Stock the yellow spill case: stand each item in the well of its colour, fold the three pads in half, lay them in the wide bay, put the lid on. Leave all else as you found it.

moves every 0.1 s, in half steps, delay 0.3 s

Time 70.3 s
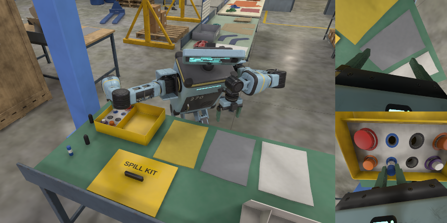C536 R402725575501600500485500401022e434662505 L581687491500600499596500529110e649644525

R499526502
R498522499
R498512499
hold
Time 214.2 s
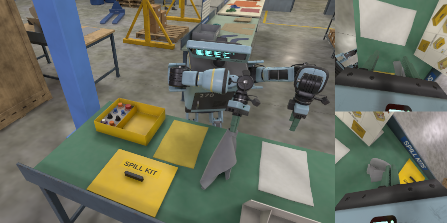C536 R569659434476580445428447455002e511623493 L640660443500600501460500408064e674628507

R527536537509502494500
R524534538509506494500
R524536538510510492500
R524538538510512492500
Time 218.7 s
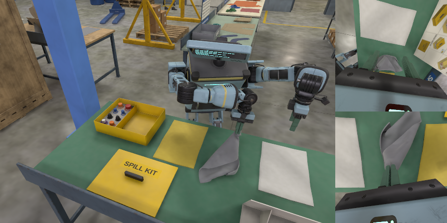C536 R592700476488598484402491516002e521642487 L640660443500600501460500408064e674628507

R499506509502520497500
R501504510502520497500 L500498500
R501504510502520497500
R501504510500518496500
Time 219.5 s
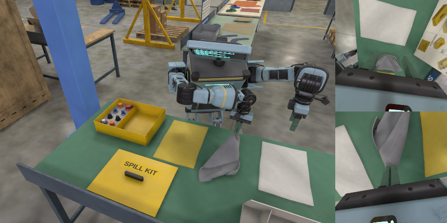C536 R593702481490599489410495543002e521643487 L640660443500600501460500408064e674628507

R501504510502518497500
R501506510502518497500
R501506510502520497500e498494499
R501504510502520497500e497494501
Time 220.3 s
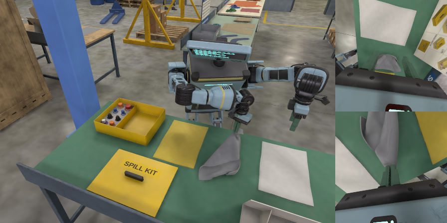C536 R593704485493600495426498567002e519644486 L640660443500600501460500408064e674628507

R499504509502520497500
R499504509500520496500
R501504510500518496500
R502504508502518497500
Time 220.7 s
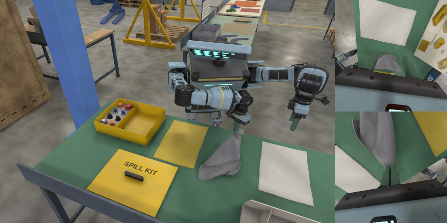C536 R593705487495600497436499577002e518645486 L640660443500600501460500408064e674628507

R502504508502518497500
R500504507502514497500
R501502505502512497500
R500502504501510498500
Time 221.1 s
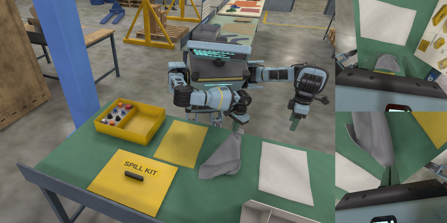C536 R593706489498600498446500584002e517646486 L640660443500600501460500408064e674628507

R501502503500506500500
hold
hold
hold
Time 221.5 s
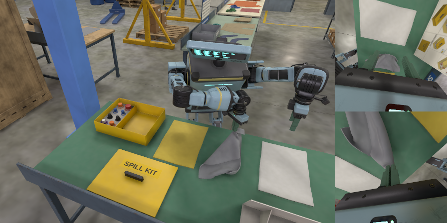C536 R593707490500600500454500589002e516646486 L640660443500600501460500408064e674628507

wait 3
R501506503500502500500
R504514505
R507522511500502500500e507504500
R508526517
R512530523500502500500
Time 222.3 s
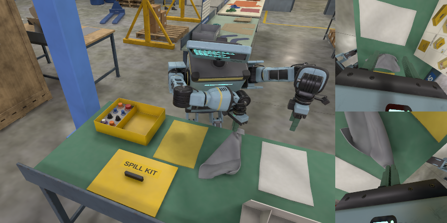C536 R593708490500600500456500590002e516646486 L640660443500600501460500408064e674628507

R512536526500504500500
R514540527
R515544530500504500500
R515544533500504500500
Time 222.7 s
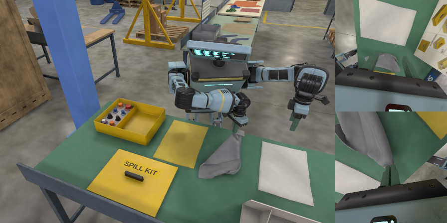C536 R595714494499600500457500590002e519648486 L640660443500600501460500408064e674628507

R516542531501504498500
R515542530501504498500e524516503
R515542530500504500500
R515540530500504500500
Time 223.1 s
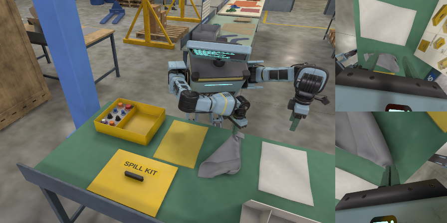C536 R599724501499600500459500591002e524653485 L640660443500600501460500408064e674628507

R514538527
R510532522500502500500
R509526520500502500500
R508518514
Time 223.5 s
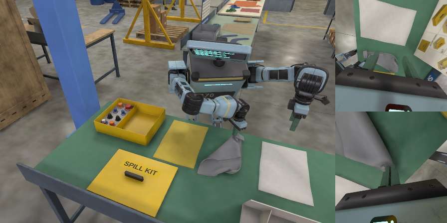C536 R602733507500600500462500592002e529658486 L640660443500600501460500408064e674628507

R505514510500502500528
hold
hold
hold
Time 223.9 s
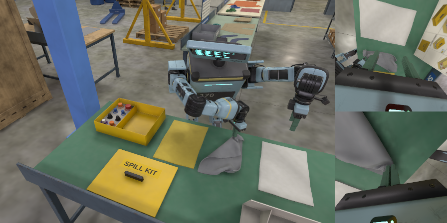C536 R603737511500600500463500593002e533661487 L640660443500600501460500408064e674628507

R500500500500500500533
R500496500
R500492500
R498486499
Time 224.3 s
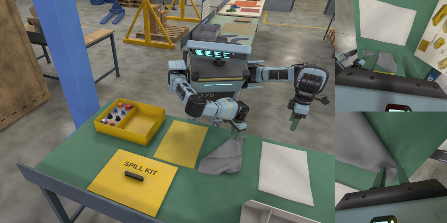C536 R604738511499600500463500593037e534662487 L640660443500600501460500408064e674628507

R497478498500502500500
R496468495
R492456493500502500500
R487444490500504500500e480464498
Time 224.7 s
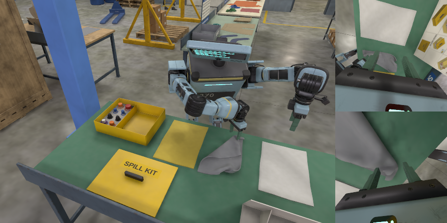C536 R604737511499600500463500593063e533661487 L640660443500600501460500408064e674628507

R480436483500506500500e467456496
R466430475500508500500
R454428465500512500500
R446430458500514500500
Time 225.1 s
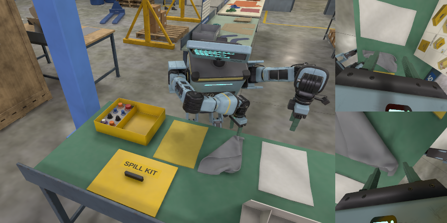C536 R601726509500600500466500594063e530656486 L640660443500600501460500408064e674628507

R441430455500514500500
R441432455502514501500
R443436459502514501500e435466510
R448442462500512500500e442470511
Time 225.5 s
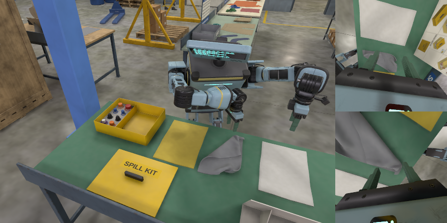C536 R593712503500600499473501596063e518647486 L640660443500600501460500408064e674628507

R457450467500510500500e453476511
R464458471499508502500
R471468478499506502500
R480478483500504500500
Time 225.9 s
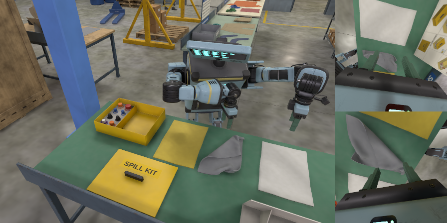C536 R579696493501600500484500599063e503640487 L640660443500600501460500408064e674628507

R486484489500504500500
hold
hold
hold
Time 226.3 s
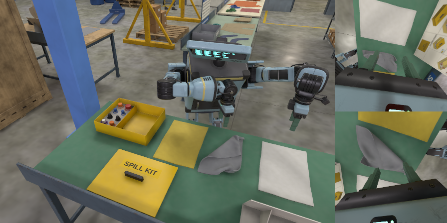C536 R574690488500600500488500599063e496637489 L640660443500600501460500408064e674628507

hold
R496502495500502500500 L493506500500498500500
R492504490500506500500 L487512502500496500503
R488508486500510500500 L480520502500494500500
R484510481500512500500 L473526502500492500500
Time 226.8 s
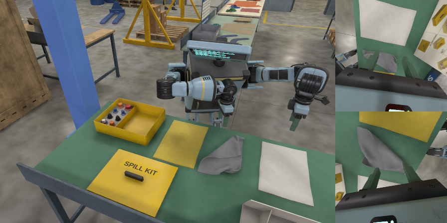C536 R573690488500600499489501599063e495637489 L640660443500600501461500408064e674628507

R480512476500516500500 L465536504500492500500
R477512472500518500500 L457542505500490500504
R471516466500522500500 L447550506500486500500
R467518461500526500497 L440556506500484500503
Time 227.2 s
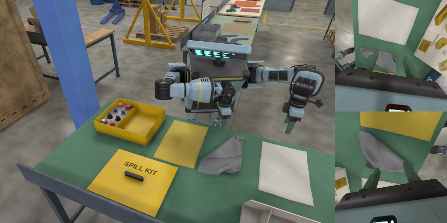C536 R571691485500600500495500600063e493638490 L636664444500600501464500407067e674629507

R460522457500530500500e473506507 L435562507500484500500
R458522454500532500500 L432568508500482500504
R459524452500532500500 L430570507500480500500
R459528452500534500500 L428570508500482500500
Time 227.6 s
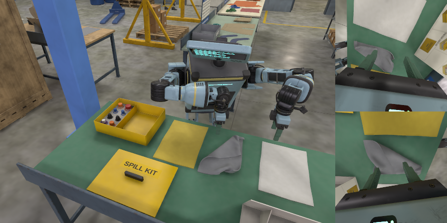C536 R564695477500600500515500599060e488640490 L623676445500600500475500403074e671632504

R462534454499534502500 L430574507500482500500
R468542457499532502500 L435576507499482502500
R474558461500526500500 L441580504499482502500
R479572461500522500500e499532495 L449582504500486500500
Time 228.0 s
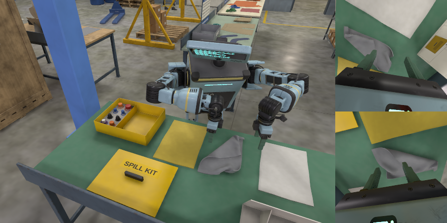C536 R555700466500600500539500592060e482643491 L607691446500600500489500401078e664638499

R483578466500520500500 L454580503500488500500
R488570474498518499500 L461572502499488502500
R491562480497516501500 L467564504499490502500
R494552482499514502500 L473556502500490500500
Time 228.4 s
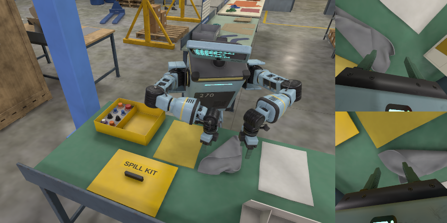C536 R549714457500600500556500583060e480649491 L595709447500600500501500400078e656645494

R495544485500512500500 L476544502500492500500e474518493
R496536488500508500500 L481536500500494500500e479510496
R496524491500506500500 L486526501500496500500e485508498
R499516495500504500500 L490518501e492514498
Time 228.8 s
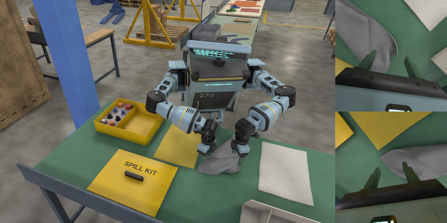C536 R548727453500600500566500576060e481657490 L588722448500600500509500400078e650652492

R499508497 Le498508499
L500502500
R500500500
hold
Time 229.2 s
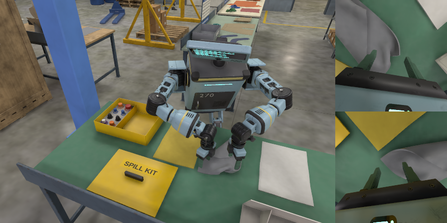C536 R547732451500600500569500573060e482660489 L585728448500600500512500401078e646655491

hold
R500502500500502500500 L499504497500498500500
R499506502500506500500 L499508497500496500493
R501510503500510500500 L499512495500496500500
R501512503500512500497 L498514492500496500493
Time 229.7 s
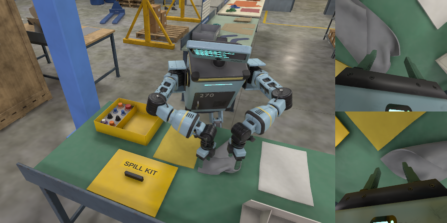C536 R547732451500600500569500573060e482660489 L585728448500600500512500401078e646655491

R502516504500514500500 L496518491500494500492
R502518504500516500500e503502499 L496520491500492500493
R502516504500516500500 L498522492
R502514501498514499500 L499522495500496500500
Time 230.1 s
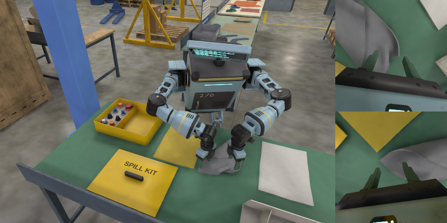C536 R547733451500600500572500569060e482661489 L585730447500600500514500401067e645657491

R501516503500510500500 L499522497
R502516501500506500500 L500520500
R502518501 L500520500
R500522500 L500520500
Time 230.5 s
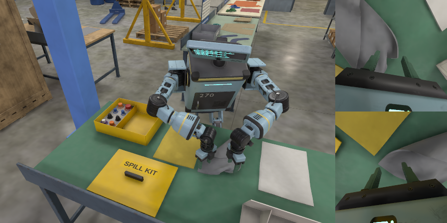C536 R548737452500600500581500559057e482662489 L585735445500600501519501402060e643660490

R500524500 L500520500
R500522500 L500518500
R500518500 L500512500
R500516500 L500508500
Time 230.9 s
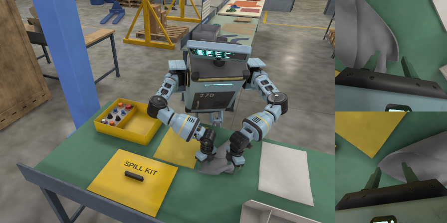C536 R548741452500600500582500557057e483665489 L585739445500600501519501402060e642662490

hold
L500504500
hold
hold
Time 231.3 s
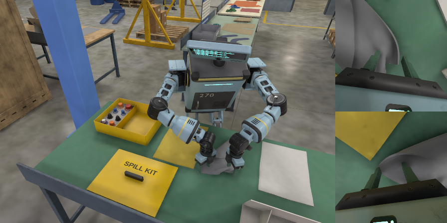C536 R548745452500600500582500557057e483667489 L585742445500600500519500402060e641664490

hold
R500508500500500500495 L498494499
L498492499500500500497
R500508500500500500493 L500490500
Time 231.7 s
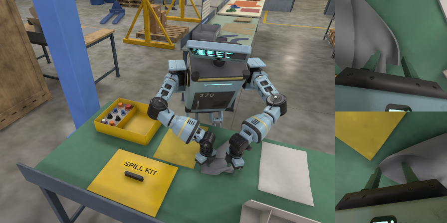C536 R548745452500600500582500557057e483667489 L585743445500600500519500402060e641664490

R498508499499500502493 L501492498
hold
hold
L500500500
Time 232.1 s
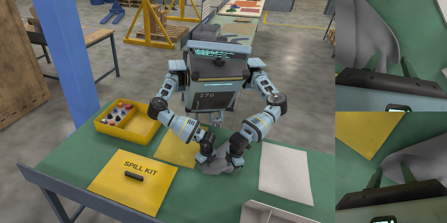C536 R548745452501600500582500557048e483667489 L585741445500600500519500402057e642664490

R497508501502502501493 L500500500500500500495
hold
R496508500499500502500
hold
R496508500499500502494 L500500500500500500492
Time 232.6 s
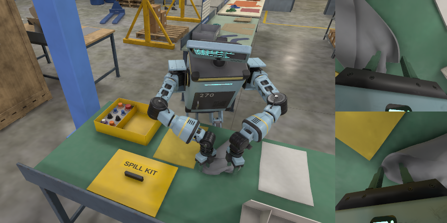C536 R548745452501600500582500557042e484667489 L585740445500600500519500402055e642663490

hold
hold
hold
R496508500502500501493 L499502497500500500493
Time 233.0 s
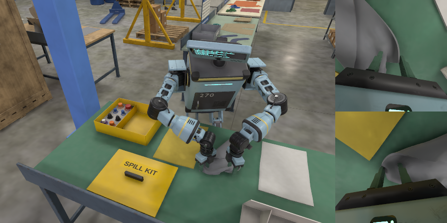C536 R548745453500600499582500557037e483667489 L585740445500600500519500402044e642663490

hold
L498502499500500500497
hold
L500500500
hold
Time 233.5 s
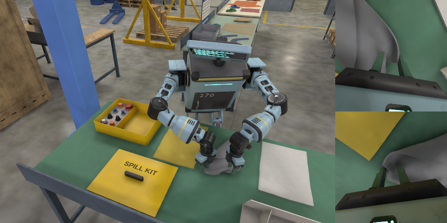C536 R548745453501600500582499557031e483667489 L585740445500600500519500402037e642663490

R497508498499500502493 L500500500500500500493
hold
hold
R496508500
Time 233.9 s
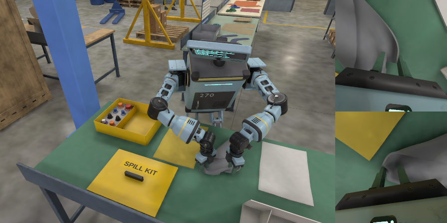C536 R548745453501600500582499557031e483667489 L585740445500600500519500402028e642663490

R496508500501502503493 L499500497500500500493
hold
hold
R496508500500500500500
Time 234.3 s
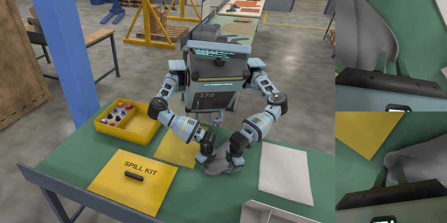C536 R548745453501600499582500557026e483667489 L585740445500600500519500402027e642663490

R496508500500500500494 L500502500500500500494
hold
hold
hold
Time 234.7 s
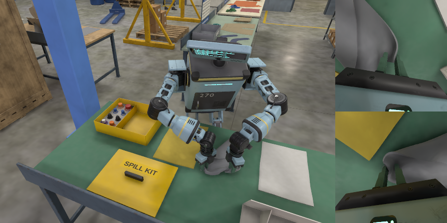C536 R548745453501600500582500557016e483667489 L585740445500600500519500402014e642663490

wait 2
R496508500501500503494 L498500499500500500494
hold
R497508498499500502496 L499500497500500500496
L501500498500500500497
R496508500500500500497
